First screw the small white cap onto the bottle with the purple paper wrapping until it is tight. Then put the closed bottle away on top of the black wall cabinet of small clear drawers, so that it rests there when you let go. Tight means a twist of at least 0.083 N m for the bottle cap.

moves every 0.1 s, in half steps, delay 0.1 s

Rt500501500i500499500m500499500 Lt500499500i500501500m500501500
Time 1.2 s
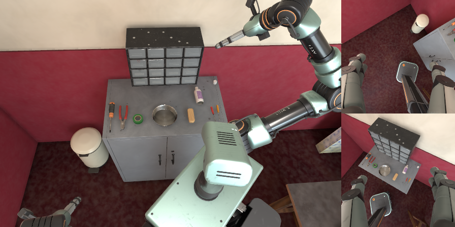C557 R561627410468579552582496558126t500425646i512574647m488574647e633634355 L428674267471594519550498587126t500575645i512426647m488426647e463631179

R498504503497504501500t500509500i500491500m500491500 L498498503501504498500t500491500i500509500m500509500
R495510513495508502500t500512500i500488500m500488500 L492498510504508497500t500488500i500512500m500512500
R488524525488516505500t500511499i500489499m500489499 L485496519506516497500t500489500i500511500m500511500
R480538539483524506500t500508499i500490499m500490499 L478494527509524496500t500492500i500511500m500511500
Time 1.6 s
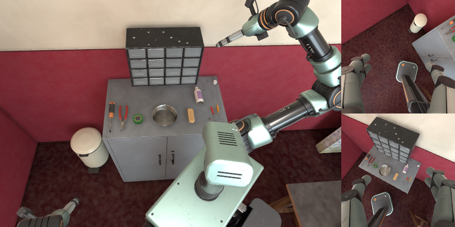C557 R561628412469580551584498555111t500435646i512563647m488563647e632634356 L428674268473594521553496585112t500565646i512436647m488436647e461632179

R473558552477536508500t500506500i500489500m500489500 L470494538515534494500t500494500i500511500m500511500
R471576564473546508500t500506500i500488500m500488500 L462498548519542495500t500494500i500511500m500511500
R465592567470554508500t500506500i500488500m500488500 L454502557524548493500t500494500i500511500m500511500
R465604567469560510500t500507500i500488500m500488500 L446508564530552492500t500493500i500511500m500511500
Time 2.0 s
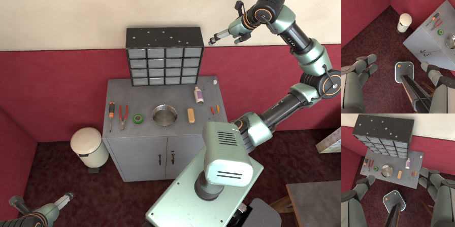C557 R556641423476587543595511530089t500444646i512550647m488550647e629637369 L422673277484591537572485567090t500556646i512449647m488449647e447642181

R470600554475558509500t500508500i500495500m500495500 L447516562530548492500t500492500i500510500m500510500e428582531
R479584538481548505500t500509500i500495500m500495500 L458522550526536494500t500492500i500505500m500505500e448570528
R487572527485542503500t500509500i500496500m500496500 L467522539523528497500t500491500i500503500m500503500e456578530
R490570522486540504500t500509500 L469524535524528498500t500496500i500500499m500500499e453602540
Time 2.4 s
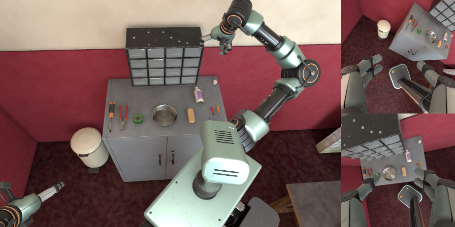C557 R550661434487593534598518490071t500453646i512541647m488541647e622645384 L412677289504583556587470538071t500547646i512459647m488459647e432660186

R485584523486548504500t500506500i500493500m500493500 L460540539530530496500t500495499i500508499m500508499e464592540
R479602525484556505500t500502500i500499500m500499500e473548540 L450560548533532493500t500499499i500501500m500501500e471612548
R478616522482564504500t500501500e472560542 L450578552536530493500t500495499i500503500m500503500e479626557
R479622518484568505500e474554534 L459586557537528491500t500498500i500498500m500498500e489636569
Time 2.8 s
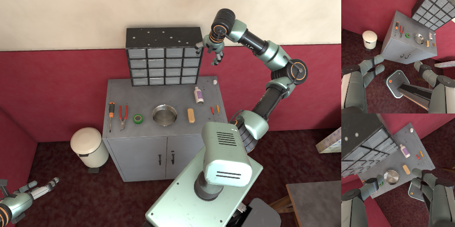C557 R547680438495596527587518455060t500460646i512537647m488537647e617654393 L403686298521568570591461511062t500542645i512463646m488463646e424681195

R486610513489562503500e483540522 L476582551529520493500i500498500m500498500e504614559
R497586505494552503500e481558522 L493566537523514497500
R500574500494546503500e477594521 L501556528520510497500
R500578500495548504500e477588517 L502560529519510495500
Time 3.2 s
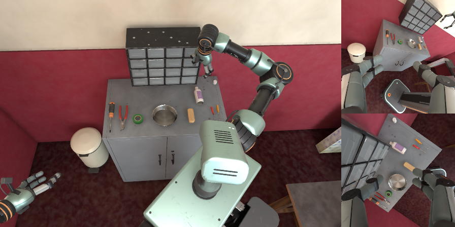C557 R543701441502598519561514422060t500460646i512538647m488538647e613665399 L399702309535552578589456489062t500540645i512462646m488461646e424704207

R499600506495564504500e487568507 L504576541522510494500
R501622510497580505500e491566500 L510596552524510493500
R502634513500592509500 L522602556525510491500
R506630517505598512500 L533602553524510493500
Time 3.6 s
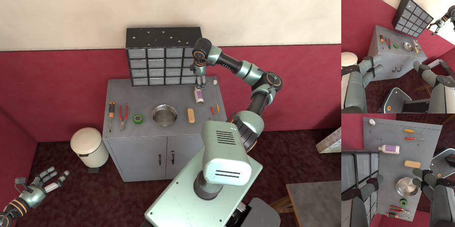C557 R543723443507599514517513402061t500460646i512538647m488538647e609681400 L400719318543537582586455476062t500540645i512461646m488461646e429720217

R510618524510600515500 L542594548523508492500
R515612531515602518500 L552594550523506492500
R519604540520600522500 L559588551520504493500
R523594545523596524500 L562580549520504493500
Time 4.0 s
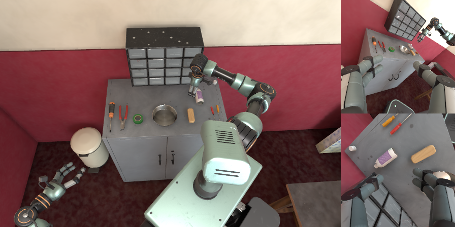C557 R544745448507599515456517412061t500460646i512538647m488538647e608695397 L408736327549522584582454464062t500540645i512461646m488461646e441735229

R527582547523588524500 L561570543517504494500
R528574543523580524500 L560560540515504494500
R530560537521566521500 L553546532512502495500
R527544526516550516500 L542534523509502496500
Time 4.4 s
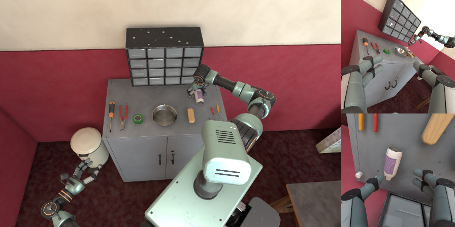C557 R550766459504596529408514464061t500460646i512538647m488538647e610702393 L422752338552508585578456456062t500540645i512461646m488461646e453744239

R521530516512536511500 L532524516506500497500
R512518507507524508500 L522516510504500497500
R506506501
R503500499502504501500
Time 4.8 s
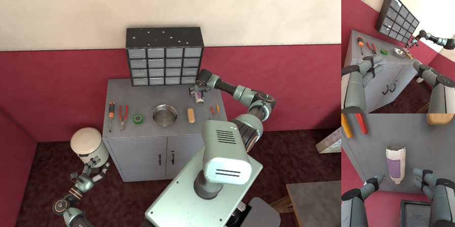C557 R554772463504594534401509487061t500460646i512538647m488538647e611704391 L428757342553503585577456454062t500540645i512461646m488461646e459747243

L499498497
hold
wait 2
R500494496 L500496496
R501492494 L501496494
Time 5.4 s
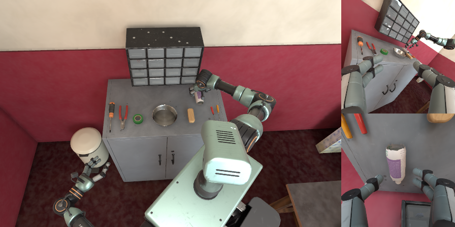C557 R554772463504594535401509488061t500460646i512538647m488538647e611705391 L428757342553503585577456454062t500540645i512461646m488461646e459747244

hold
R500496496 L500498496
hold
hold
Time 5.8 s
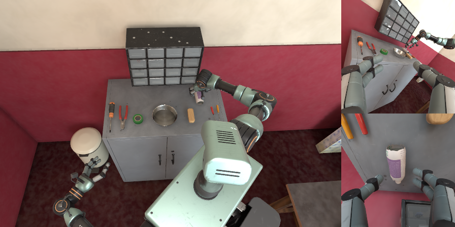C557 R554771462504594535401509488061t500460646i512538647m488538647e611704391 L428756342553503585577456454062t500540645i512461646m488461646e459747243

R503508499
R504520500
R506536506502498501500
R509544509
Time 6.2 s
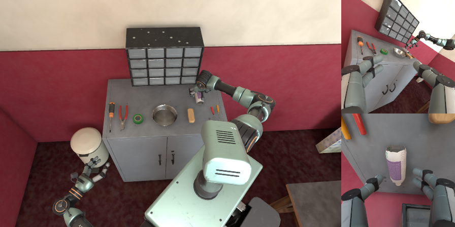C557 R554774463504594534401509488061t500460646i512538647m488538647e611706390 L428756342553503585577456454062t500540645i512461646m488461646e459747243

R507544508
R502536508
R501526507
R502518505
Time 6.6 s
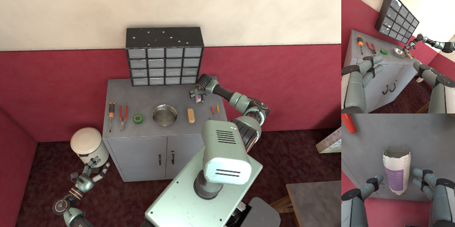C557 R555783465504594535401508487061t500460646i512538647m488538647e607714387 L428756342553503585577456454062t500540645i512461646m488461646e459747243

R502508501
hold
hold
Rt500504500i500496500m500496500
Rt500505500i500495500m500495500
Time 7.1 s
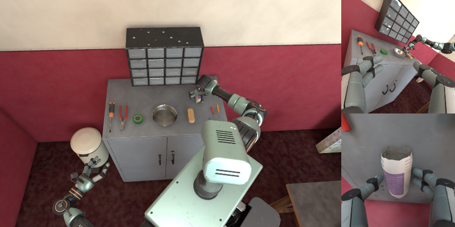C557 R555785466504594535401509487061t500460646i512538647m488538647e605717386 L428756342553503585577456454062t500540645i512461646m488461646e459747243

Rt500505500i500495500m500495500
Rt500505500i500495500m500495500
Rt500505500i500495500m500495500
Rt500505500i500495500m500495500
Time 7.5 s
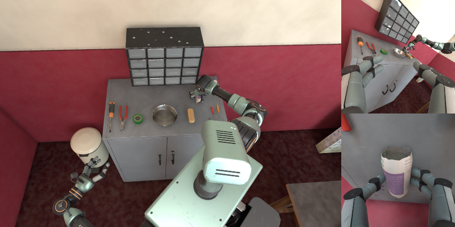C557 R555785466504594535401509487050t500466646i512533647m488533647e605717386 L428756342553503585577456454062t500540645i512461646m488461646e459747243

Rt500505500i500495500m500495500
Rt500501500i500499500m500499500
Rt500513497i500491498m500491498
Rt500525491i500482495m500482495
Rt500533486i500475492m500475492
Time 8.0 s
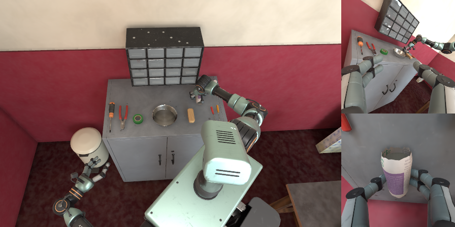C557 R555785466504594535401509487043t500470646i512529647m488530647e605717386 L428756342553503585577456454062t500540645i512461646m488461646e459747243

Rm500474492
Rt500531487i500474491m500473491
hold
hold
R496488491 L501498498
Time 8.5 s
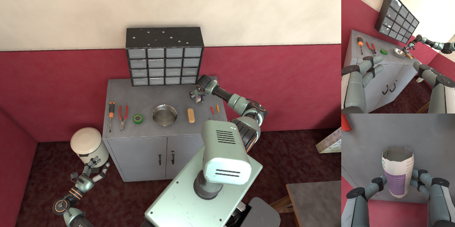C557 R555785466504594535401509487040t500472645i512528646m488529646e605717386 L428756342553503585577456454062t500540645i512461646m488461646e459747243

R490478481 L502500501
R485464466 L503498502
R478454453 L503498502
R467442440 L503498502
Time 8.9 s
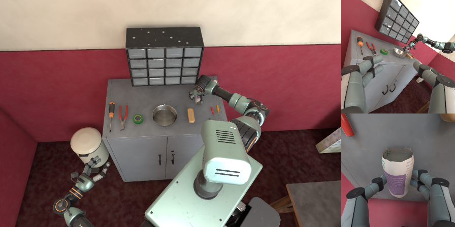C557 R553782463504593535401509487040t500472645i512528646m488529646e607714387 L428757342553503585577456454062t500540645i512461646m488461646e460747244

R457432425 L503500502
R443434413494494503500 L503500502
R433446407484484507500 L504500505
R419466407472470517500 L505498507
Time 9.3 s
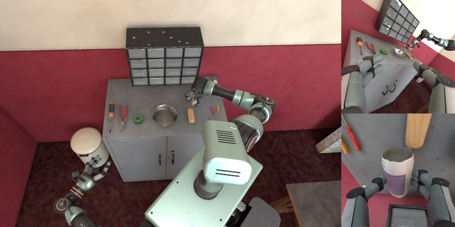C557 R545770449502594535401508486040t500472645i512528646m488529646e612706389 L429757343553503585577456454062t500540645i512461646m488461646e460747245

R410482411466458524500 L507498508
R407488416464452532500 L508500507
R406484418466450536500 L508500507
R406482418470448541500 L507500508502500501500
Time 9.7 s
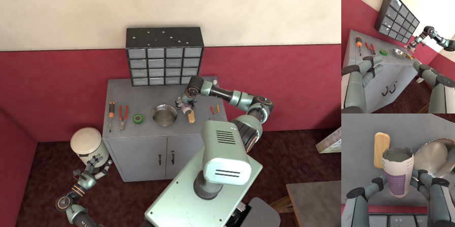C557 R527765431482598513409488461040t500472645i512528646m488529646e609709389 L430757345553503585577456454062t500540645i512461646m488461646e461747246

R406482418473448544500 L509498509
R408484426478450547500 L509498509
R408486430482452552500 L509498512
R406492434487456557500 L509500512
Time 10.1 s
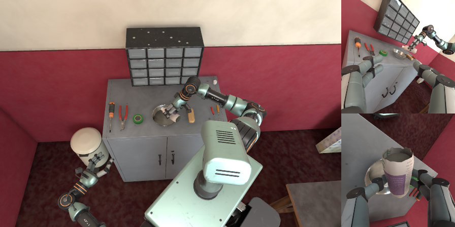C557 R510762416458590486431459440040t500472645i512528646m488529646e603719386 L431757347553502585577457453062t500540645i512461646m488461646e462748248

R407494437490462559500 L509500509
R405496436495466562500 L507498508
R403494436499470564500 L507498508
R400494433501476567500 L507498508
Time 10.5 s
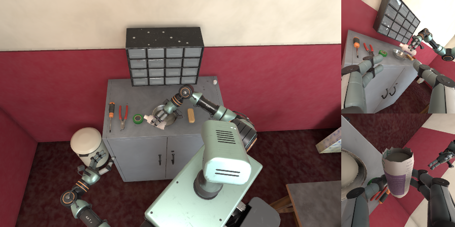C557 R487760401432562461479432429040t500472645i512528646m488529646e591734377 L433757350553503585577456453062t500540645i512461646m488461646e463748250

R398490432503482568500 L508498507
R394486427507488570500 L508498507
R396480428509492567500 L506498506500502500500
R403476428507498561500 L504498505
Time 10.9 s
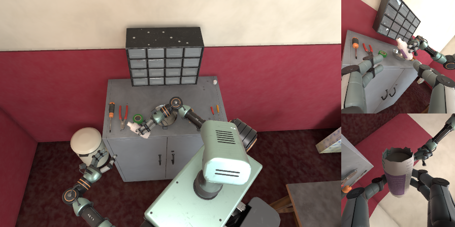C557 R468758388418530451518432428040t500472645i512528646m488529646e574746362 L434757352553502585577457453062t500540645i512461646m488461646e465748252

R414474433506502554500 L503498502
R427474441507504545500 L505498503
R442474452506504538500 L505496503
R462480465504504525500 L505496503
